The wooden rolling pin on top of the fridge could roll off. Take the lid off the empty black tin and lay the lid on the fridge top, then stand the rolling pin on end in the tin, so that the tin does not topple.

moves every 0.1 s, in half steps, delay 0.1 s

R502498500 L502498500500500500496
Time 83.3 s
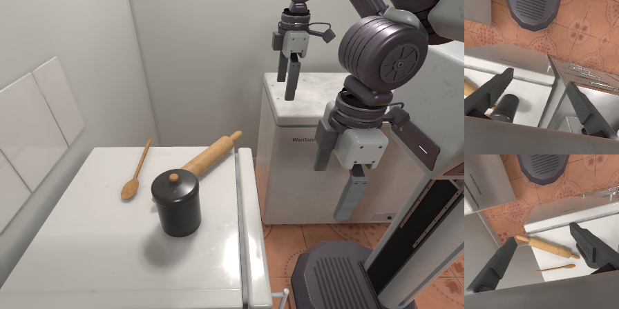C538 R535574411500600500503500400104e566501463 L544585330500600500502500400104e574510279

L490498506500502502500
L470496511502506506490e495486520
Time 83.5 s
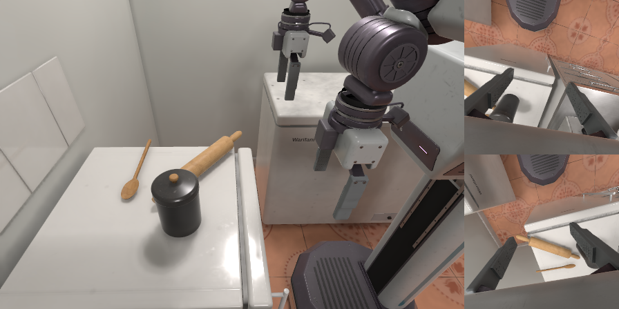C538 R535574411500600500503500400104e566501463 L544585330500600500502500400101e574510279

R504500502 L441496522502510510500e496472538
L415492530503514514490e496460554
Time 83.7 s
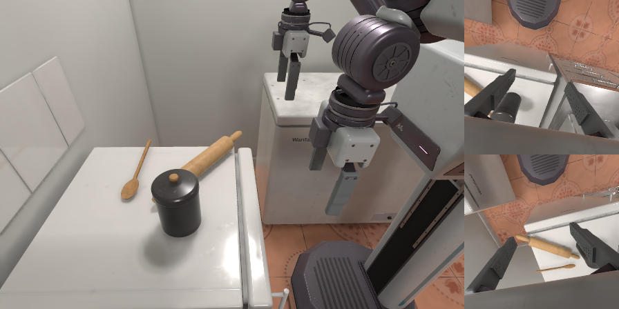C538 R535574411500600500503500400104e566501463 L538585332497600501499501400093e573507282

L398492536503516516500e483470561
L390490537503518518489e472486559
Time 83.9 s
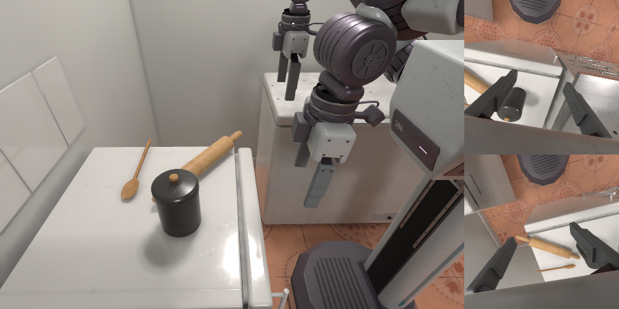C538 R536574411500600500503500400104e566501463 L528584335493600502494502400086e573504288

L390494537503518518500e462504552
L390496537503520518489e458512550
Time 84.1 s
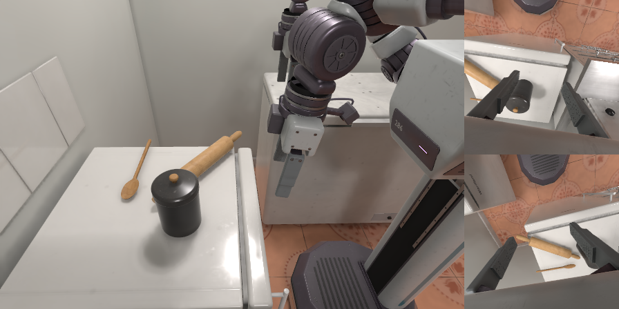C538 R535574411500600500503500400104e566501463 L520584338489599503489502401078e571503291

L390500537503520518500e458516550
L394502538503520518489e458520548
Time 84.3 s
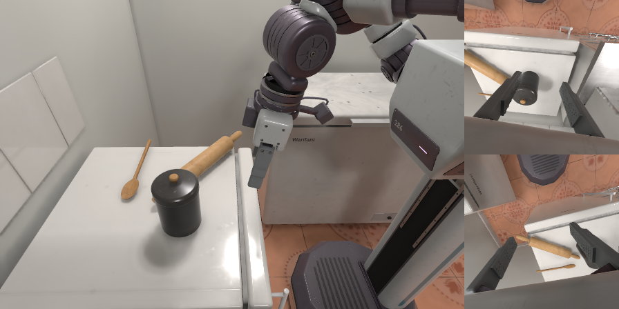C538 R535574411500600500503500400104e566501463 L509584342484599505482502402071e567504296

L392506538505518520500e458526548
R502498500 L394510540505518520488e456532548
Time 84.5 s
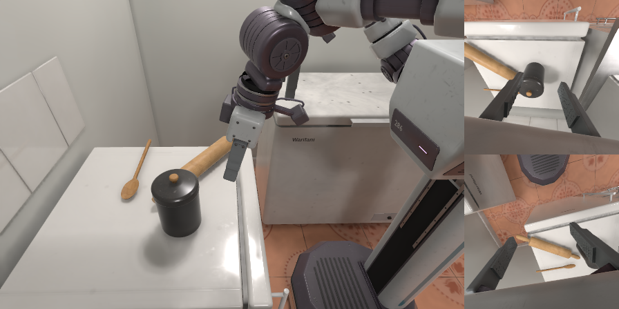C538 R535574411500600500503500400104e566501463 L496584346477597509474502403062e561507303

L396520538505520520500e456538546
L400528538503520520491
